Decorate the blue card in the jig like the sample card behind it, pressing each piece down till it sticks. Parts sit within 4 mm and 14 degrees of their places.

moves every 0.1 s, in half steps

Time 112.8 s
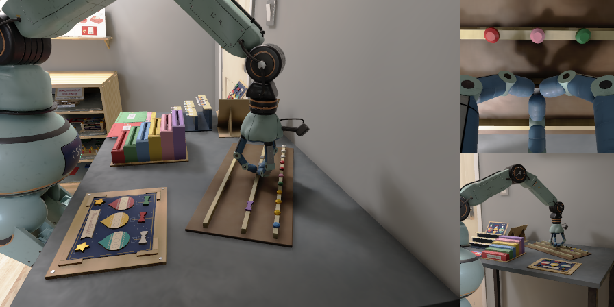C524 R516577400500600499433500426008t500488633i510506633m490506632e447467422

R499474498500496500500
R491470496502480499500t500506496i492496494m507496495
R481468493502462499500
R471466487500444500500
R463468483499432498500i491495494
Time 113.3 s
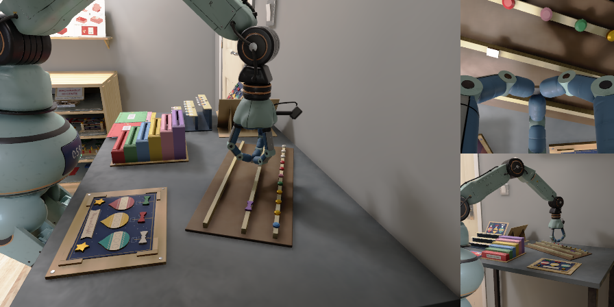C524 R512569398501600500455500411008t500488633i510506633m490506632e443460422

R460472480501428497500t500507495i490495493m509495494
R457478480501426497500i489494492m510495493
R454486479499424498500t500508494
R454494479497424499500
R452498480499424498500
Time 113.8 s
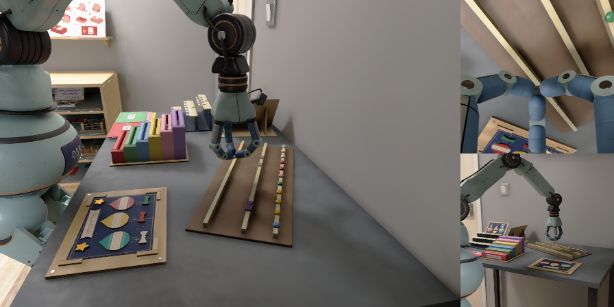C524 R499564393503600500530499404008t500488633i510506633m490506632e435449420

R451500479498426497500
R450502477496424498500
R451504479496426498500
R451506479496426498500
R453504478496426498500
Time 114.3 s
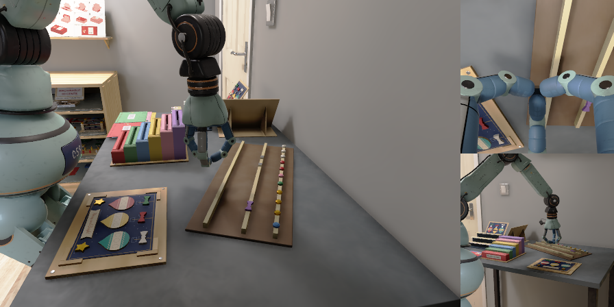C524 R485565387506600501584495446008t500488633i510506633m490506632e429443418

R451504479496424498500
R450504477496424498500
R451504479496426498500
R451506479496426498500
R451506479493424497500
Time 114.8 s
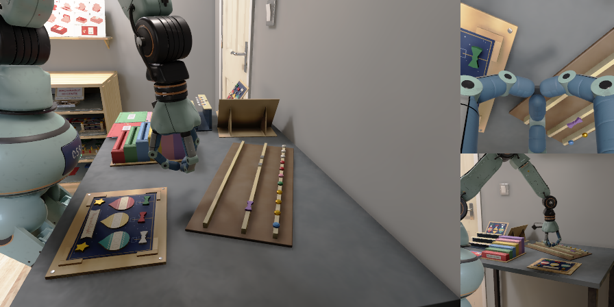C524 R472566381508600502599492513008t500488633i510506633m490506632e423439415

R451508479493424497500
R451510479493426497500i488494491
R450510477493426497500
R453512478492424495500
R454514479492426495500
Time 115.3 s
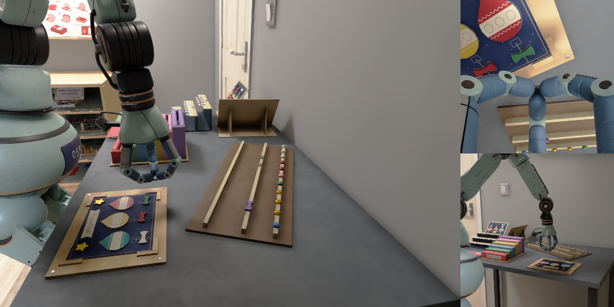C524 R459569375511599502567491574008t500488633i510506633m490506632e418437411

R458514482493432497500
R464512485494442499500
R474510488494456499500
R481506493496472498500
R491504496497486499500t500507495i489495493m508496495
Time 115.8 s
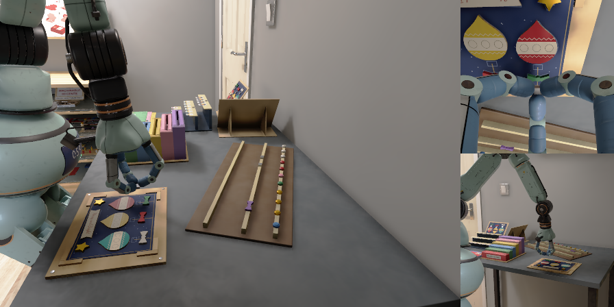C524 R451572372512599502532494595008t500488633i510506633m490506632e416437407

Rt500506496i491496494m506497496
R500500500
R500500500500500500500m507497496
hold
hold
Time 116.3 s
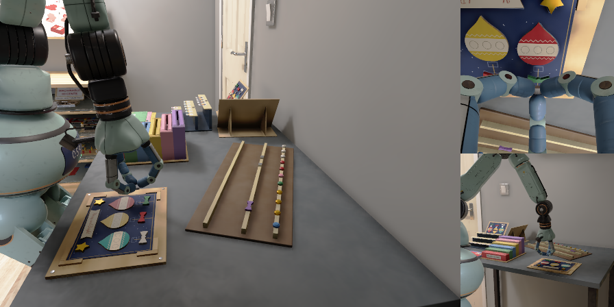C524 R451572372512599502530495595008t500488632i510506633m490506633e416437407

R498516501
R497532502
R498534501
R499528503
R499522503
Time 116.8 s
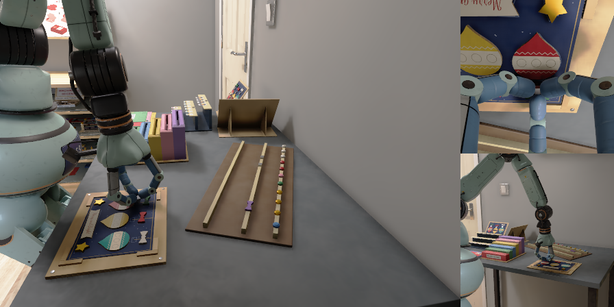C524 R451578372511599502530495595008t500489632i509507633m489507634e419440404

R500514500
R500508500
R500504500
R500504500i491495493m508495494
Rt500506495i490495492m509495493
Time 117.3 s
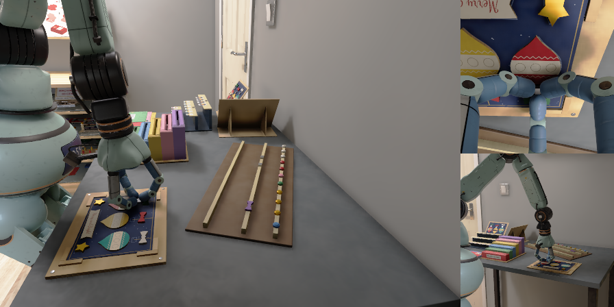C524 R451580372512599502530495595008t500489632i509507632m489507633e420442404

Rt500507495i489494492m510494493
Ri489494491m511494492
Rt500506496i491495494m508496495
Rt500502499i497498498m503498498
R500502500t500499500i501501500m499501500
Rt500496500i503502500m497502500
Rt500494500i505503500m495503500
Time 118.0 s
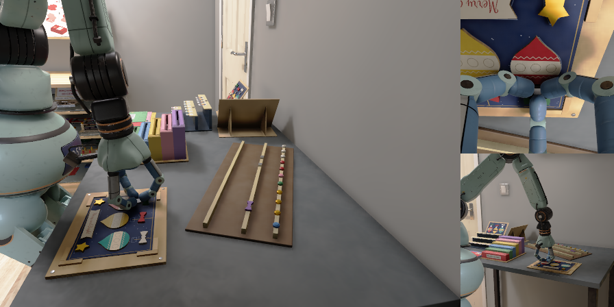C524 R451580372512599502530495595010t500487632i510507632m488508633e420442404

R500500500t500495500
R500498500
R500494500i503501501
R498490501499500503500i501500500
R489490497497500514500
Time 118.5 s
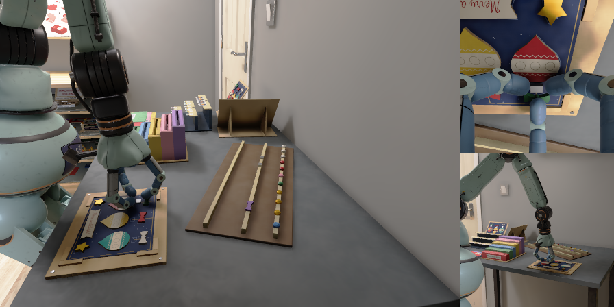C524 R450579372509600502530496595019t500483632i515509632m485510633e420441404

R482492494494500525500t500500501m500499500
R488498496494500528500
R496506498496500524500
R500512500497500514500
R500516500
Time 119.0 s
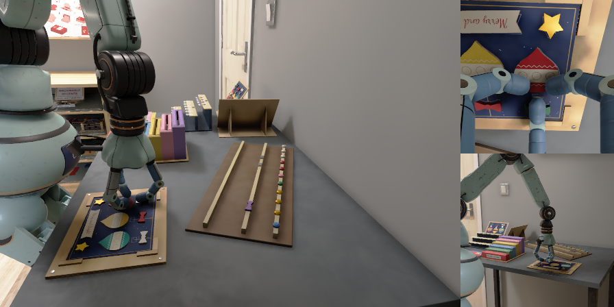C524 R448580372491600498530505595019t500483633i515509632m485509632e423443406

hold
Rm499500501
R497506499m498501502
hold
R498504501m497501503
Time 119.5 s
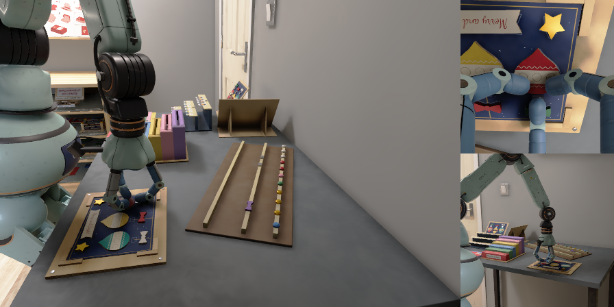C524 R448580371492600498530505595018t500483633i515509632m486508630e424444406

R498498501m497501504
R498492501
R500482500m497502503
R503470501m499501501
R514460508500496500500m501500499
